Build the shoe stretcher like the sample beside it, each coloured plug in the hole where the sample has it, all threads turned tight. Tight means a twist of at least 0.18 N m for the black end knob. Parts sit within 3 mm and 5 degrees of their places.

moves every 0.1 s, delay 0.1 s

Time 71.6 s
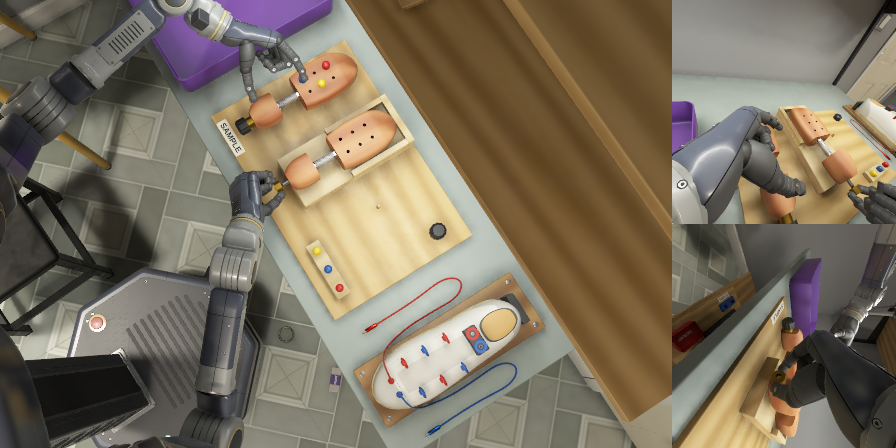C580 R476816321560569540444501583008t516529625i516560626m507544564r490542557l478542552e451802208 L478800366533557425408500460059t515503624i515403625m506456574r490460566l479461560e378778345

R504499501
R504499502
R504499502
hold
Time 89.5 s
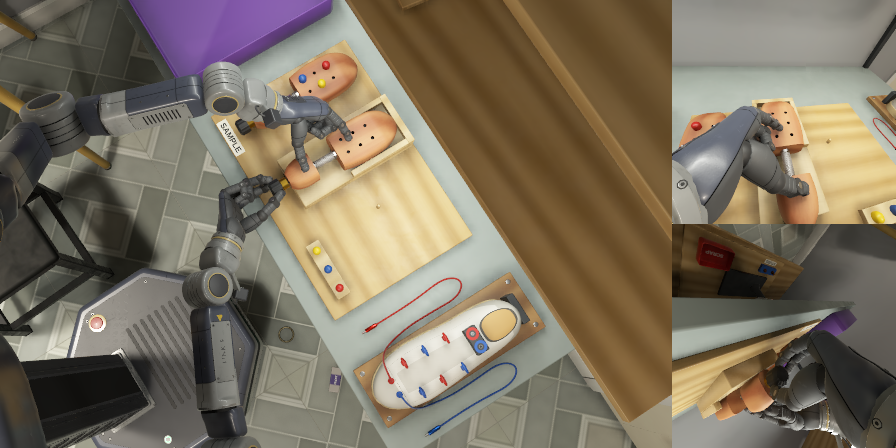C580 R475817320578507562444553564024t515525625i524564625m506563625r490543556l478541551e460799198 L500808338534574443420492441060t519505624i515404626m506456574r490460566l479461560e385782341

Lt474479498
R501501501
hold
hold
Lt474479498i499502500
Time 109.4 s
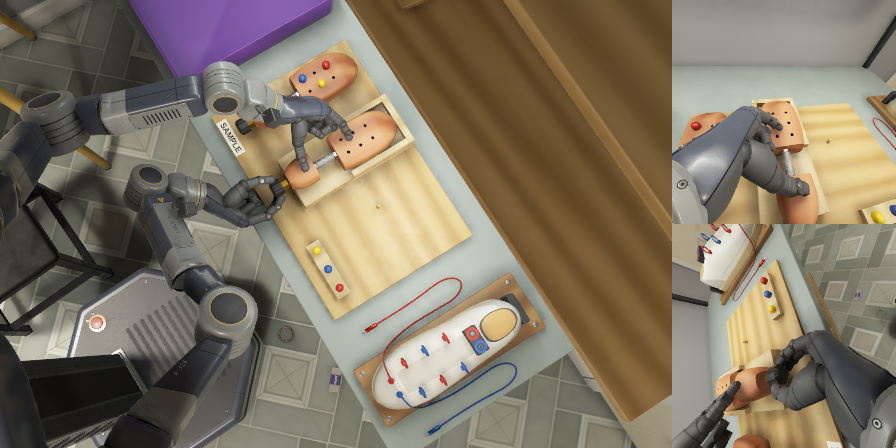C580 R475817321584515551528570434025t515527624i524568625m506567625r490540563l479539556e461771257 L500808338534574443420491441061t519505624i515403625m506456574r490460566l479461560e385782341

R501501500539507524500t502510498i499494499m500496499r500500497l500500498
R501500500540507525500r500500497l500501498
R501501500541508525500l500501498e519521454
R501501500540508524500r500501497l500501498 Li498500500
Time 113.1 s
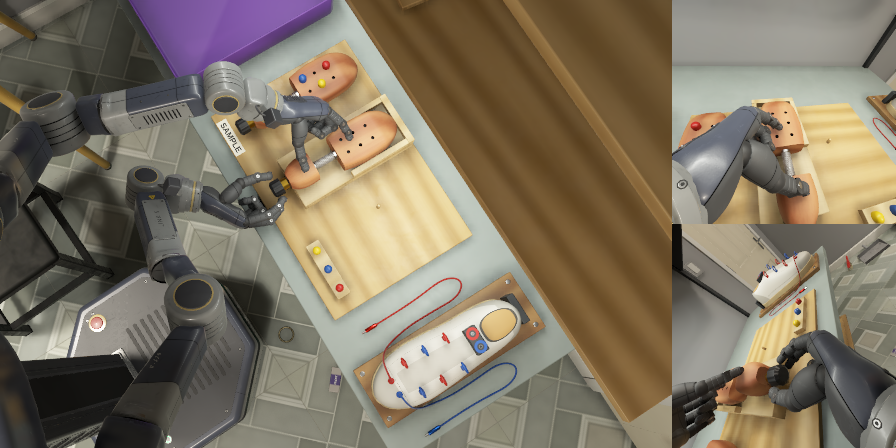C580 R475817321584515552549517415037t515521625i524573626m506573625r490540566l479539560e450771261 L500808338534574443420491441061t519505624i515402625m506456574r490460566l479461560e385781341

hold
hold
R501501500500500500500
hold
hold
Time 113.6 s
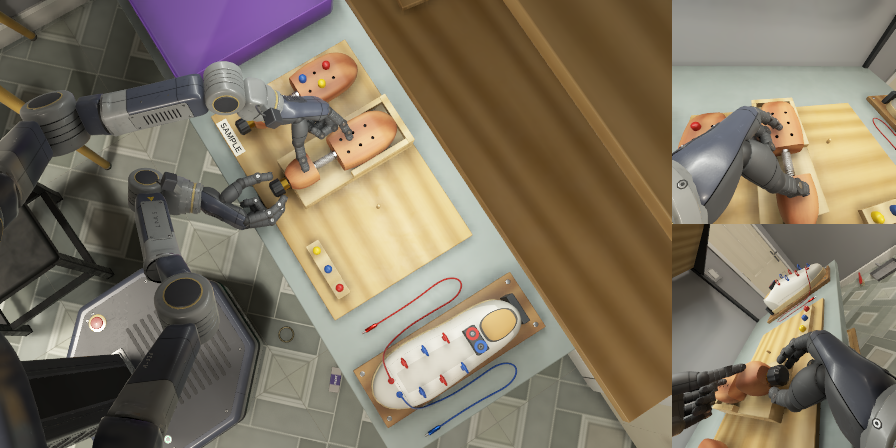C580 R475817320585515551551507414037t515521625i524573626m506573625r490540566l479539560e446771262 L500808338534574443420491441062t519506624i515402625m506456574r490460566l479461560e385781341

R501501500505501504500t500505500i500494500m500496500
R501501500512502508500t500513500i500487500m500488500
R501500500520504513500m500488500e522494498 Li498503501
R501500500528505517500t500502499i499497499m500499500
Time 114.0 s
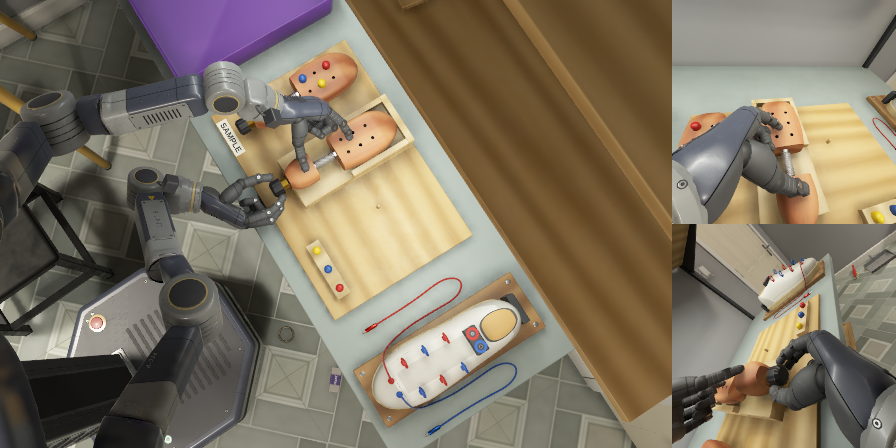C580 R475817320585515551549517414028t515525625i524567626m506568625r490540566l479539560e448771261 L500808338534574443420491441062t519506624i515402625m506456574r490460566l479461560e385781341

R502501501533506520500t502506497i498497498m500501498r500500499l500500499
R501501501535507522500t503511496i498495497m500498497r500500497l500500497
R501501500537507523500i499495498l501500497
R501501499538507523500i499494498r500500497
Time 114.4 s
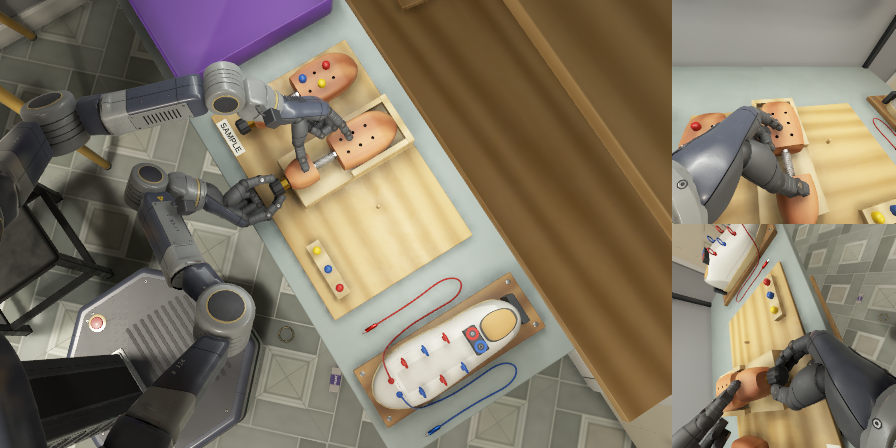C580 R475817321584516551529567432026t514526624i524566626m506567625r490540565l479539559e462771256 L500808338534574443420492441061t519506624i515403626m506456574r490460566l479461560e385782341

R500501499540508524500r500500497l501501497
R500501500541508525500 Li498503500
R500501500541507525500t503510498r500500497l500500498
R500501500540507524500i499493498r500500497l500500498e509524450 Li498503499
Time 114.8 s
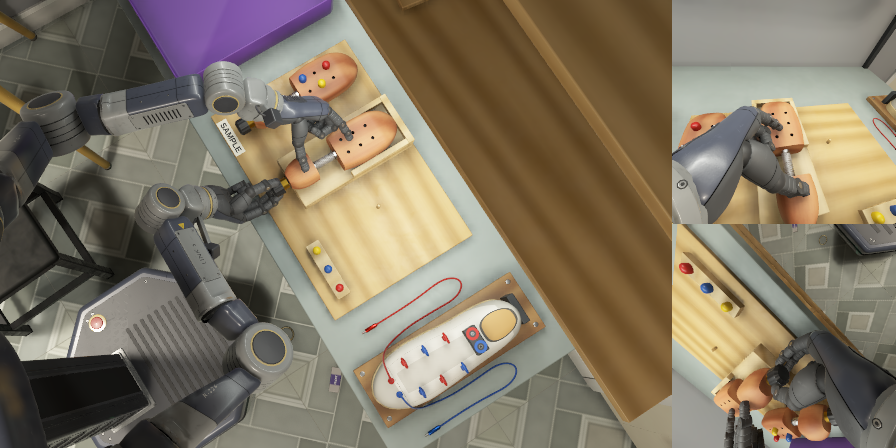C580 R475817321585516551492598483025t514527624i524567626m506567625r490540561l479540555e474778240 L500808338534574443420492441061t519506624i515403626m506456574r490460566l479461560e385782341

R500502500537507523500
R499502500534506521500m500496499r500501497l500501498
R499501500531506519500
R499501500529505518500 Li499503501
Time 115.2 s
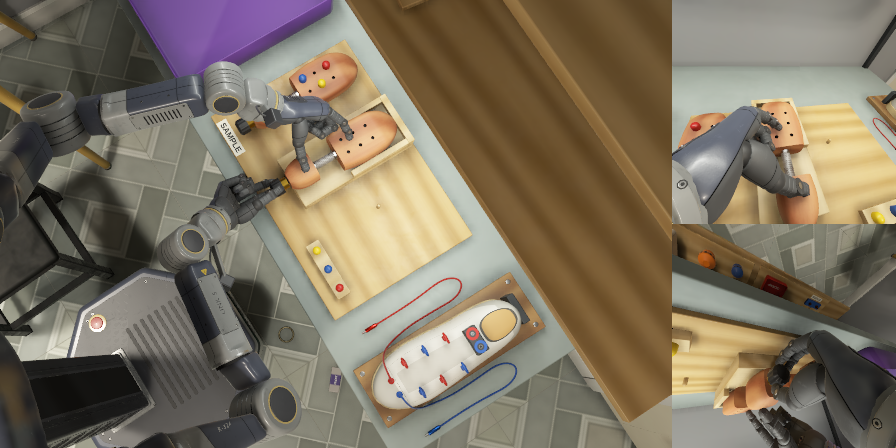C580 R476817321585516551461583540025t514527624i524567626m506567625r490540558l479540553e475789219 L500808338534574443420492441062t519506624i515402624m506456574r490460566l479461560e385781341

R499501500527504516500t504509498r500501499l500501499
R499501500523504514500 Lt474480498
R499501501517503510500 Li499503501
R499502501511501506500t502509498i498492498r499501499
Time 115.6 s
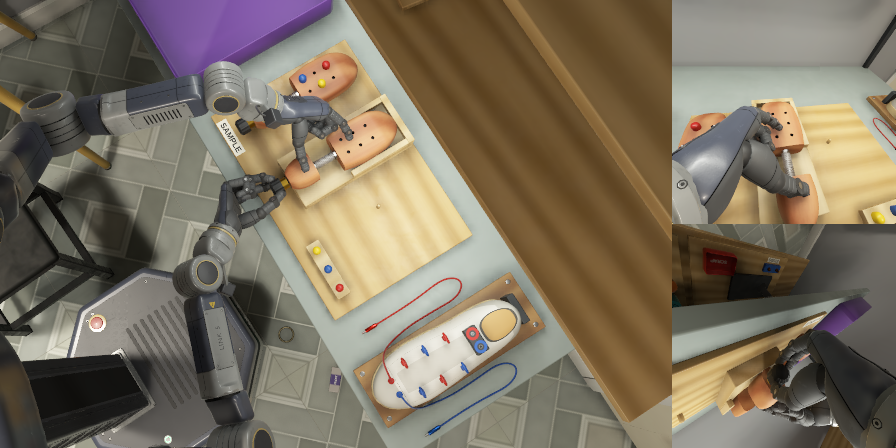C580 R476816320585516551448548571025t516527624i524567626m506566625r490542557l478541551e463798203 L500808338534574443420492441062t519506624i515403625m506456574r490460566l479461560e385781341

R499502501505500503500
hold
Lt474480498
hold
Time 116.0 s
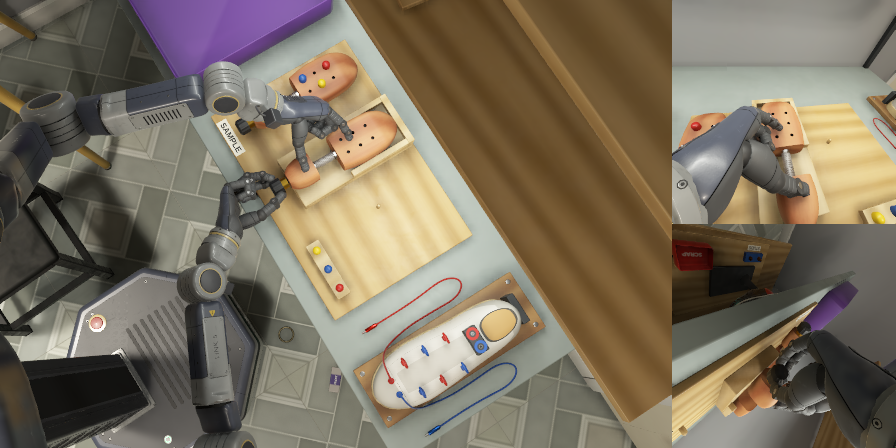C580 R475817321584516551447537576025t516527624i524567626m506566624r490542556l478541551e458800200 L500808338534574443420492441061t519506624i515403626m506456574r490460566l479461560e385781341

hold
R500501500496499498500t500506499i499496499m500499500
R500502500492499496500t500501500i500499500m500499500 Lt474479498
R499502500486498492500t500499500i500501500m500501500
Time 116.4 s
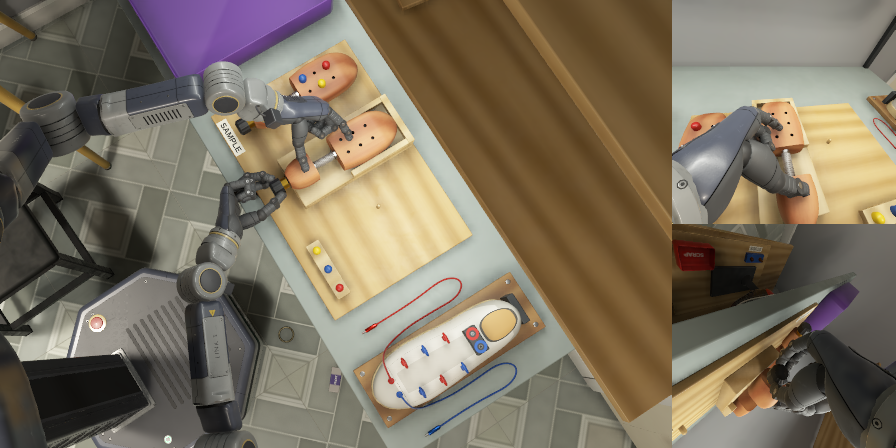C580 R475817320584516551447539575025t516527624i524567626m506566624r490542556l478541551e459800200 L500808338534574443420492441061t519506624i515403626m506456574r490460566l479461560e385781341

R500501500480496489500t500498500i500503500m500503500 Li499502500
R500501500476495486500t500497500i500504500m500504500
R501501501474495485500t500497500i500504500m500504500
R502501501472495484500i500503500m500503500r500499502l500499502
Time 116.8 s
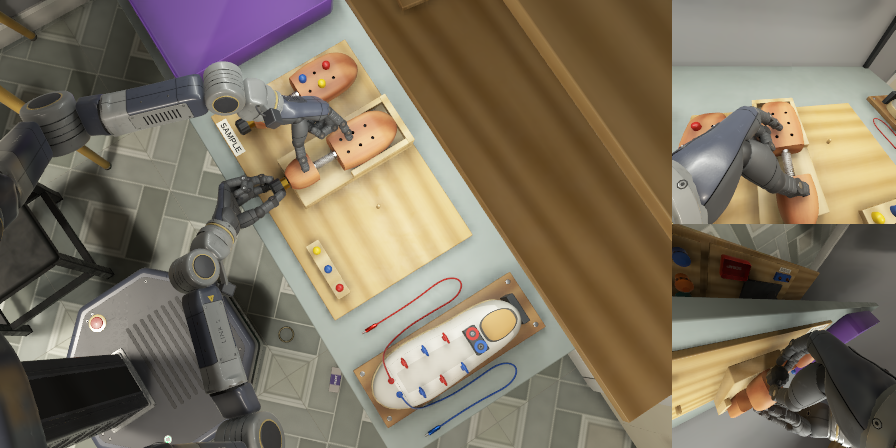C580 R475817320584516551452566558031t516524624i524570626m506568625r490542556l478541551e470794210 L500808338534574443420492441061t519506624i515403625m506456574r490460566l479461560e385781341

R501501501470495482500t499498500m500503501r500499504l501497503
R501501500467494480500r501497505l501498505
R501501500465494479500r500499506l500499503
R501501500463494478500l500500502
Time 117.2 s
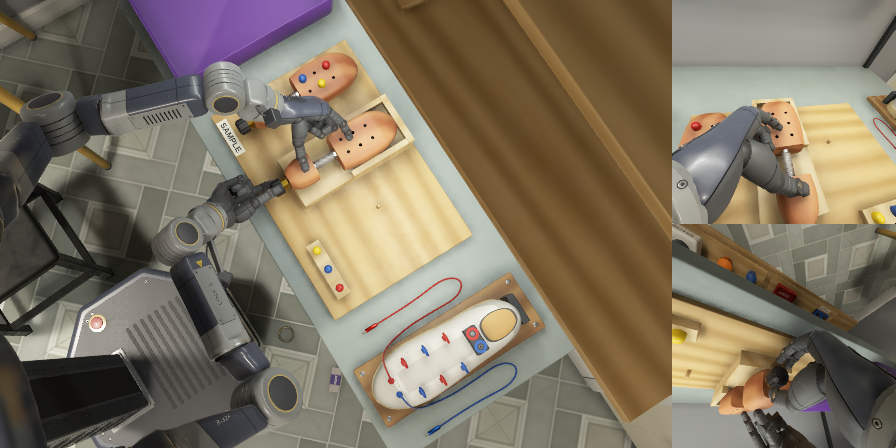C580 R475817320584515552473595516037t516521624i524573626m506572625r490541560l479539554e477784228 L500808338534574443420492441061t519506624i515403625m506456574r490460566l479461560e385781341

R501501501462493478500r500501503l500500502
R501500501462493478500r500500502
R501500500463494478500r500500502l501500502
R501501500464494479500l501500502
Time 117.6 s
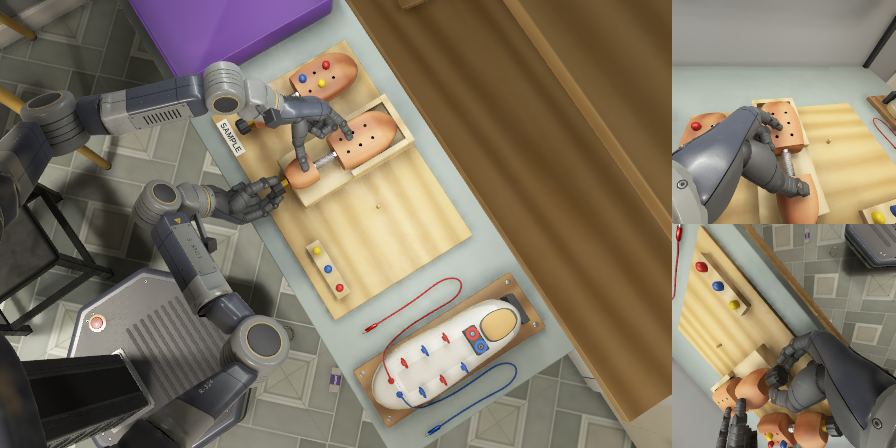C580 R475817321584515552508591460037t515521624i524573626m506573626r490540564l478539557e471774248 L500808338534574443420492441061t519506624i515403625m506456574r490460566l479461560e385781341

R501501500465494480500
R502501499467494480500
R502501500468494481500
R501501500471495483500 Lt474479498
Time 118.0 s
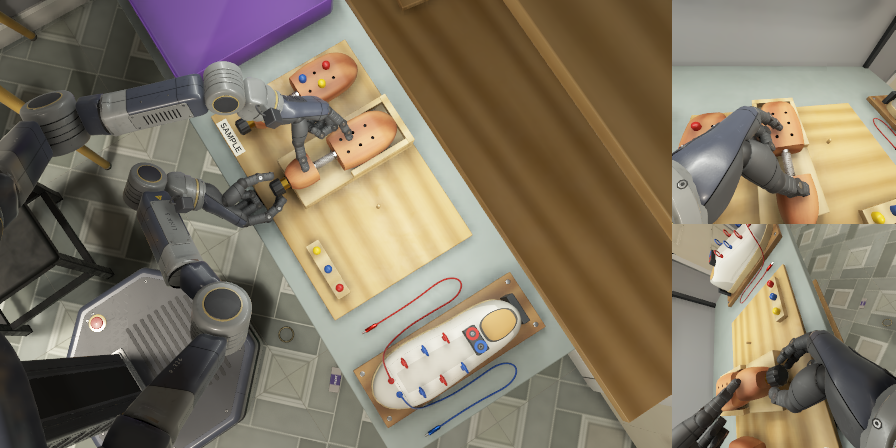C580 R475817321584515551538551423037t515521624i524573626m506573626r490540566l479539559e458770259 L500808338534574443420492441061t519506624i515403625m506456574r490460566l479461560e385781341

R501501500474495485500
R502501500481496489500
R501501500489498493500 Li498503501
R501501499495499497500
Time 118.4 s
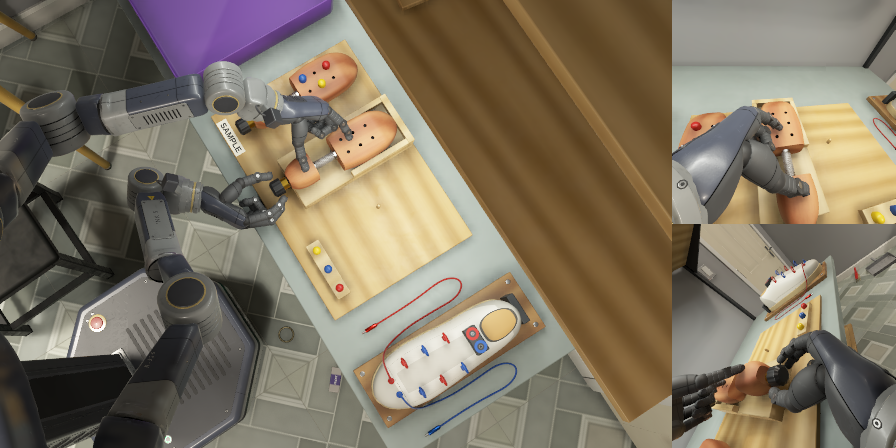C580 R475817321584516551551509414037t515521624i524573626m506573626r490540566l479539559e447771262 L500808338534574443420491441061t519506624i515403625m506456574r490460566l479461560e385781341

hold
R502501500 Lt474479498
hold
Rt500505500i500494500m500495500
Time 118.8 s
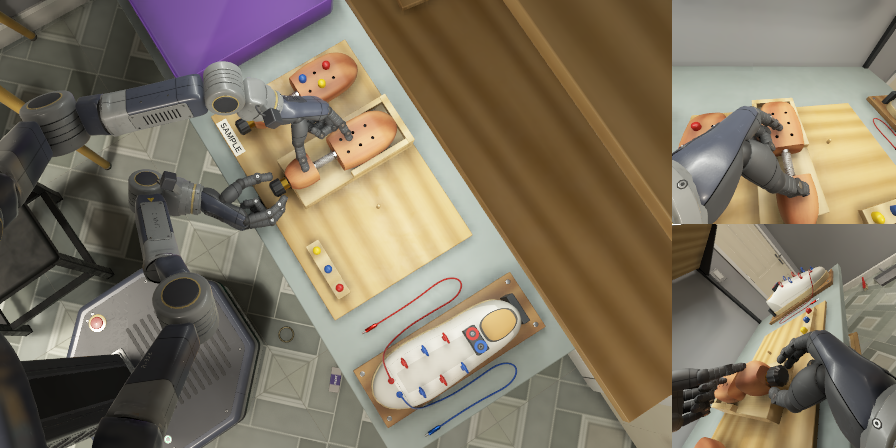C580 R475817320584515551551503414037t515521624i524573626m506573626r490540566l479539559e445771262 L500808338534574443420492441061t519506624i515403626m506456574r490460566l479461560e385781341

R501501500504501503500t500512500i500487500m500487500
R501501500510502506500t500512500i500487500
R501500500518503511500t500502499i500498499m500499499 Li498502500
R501500501525505515500t501507498i499498498m500500498r500500498l500500499e525493497
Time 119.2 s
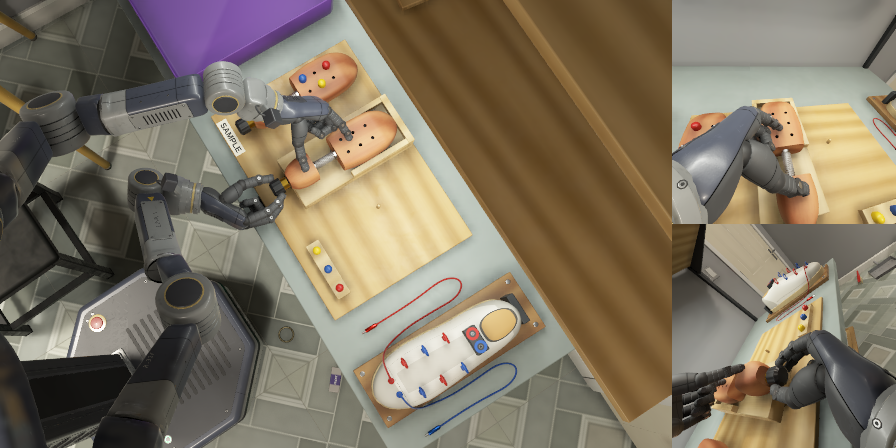C580 R475817320585515551550512414025t515525625i525566627m506565627r490540566l479539559e447771262 L500808338534574443420492441061t519506624i515403626m506456574r490460566l479461560e385781341

R502501501529506518500t502511497i498497498m500498497r500500497l500500497
R501501500531506519500t503510497l501500497 Li499502499
R501501500533506520500t503511497i499493498m499494498r500500497
R501501500534506521500t503510498r500500497l501501498
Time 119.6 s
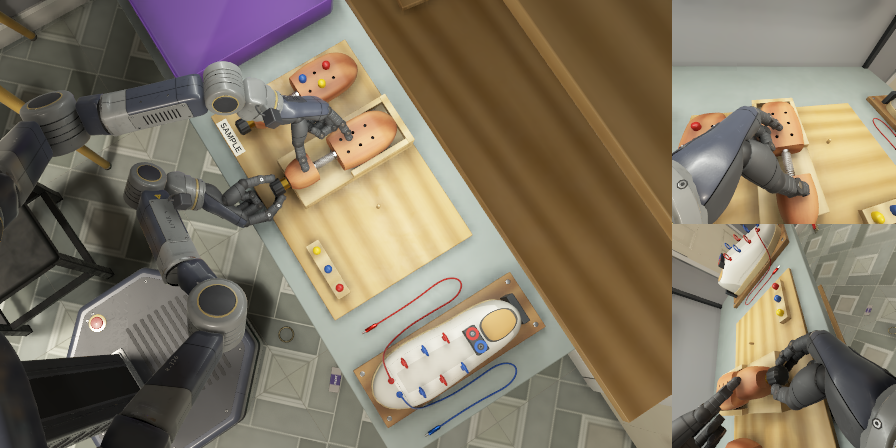C580 R475817321585515551534558426025t514527624i524567626m507567625r490540563l479539557e460769258 L500808338534574443420492441061t519506624i515403626m506456574r490460566l479461560e385782341

R501501500536507522500l500500498
R500501500537507523500r500500497l500500498
R500501500538507523500l500500498 Li498503501
R501501500538507523500
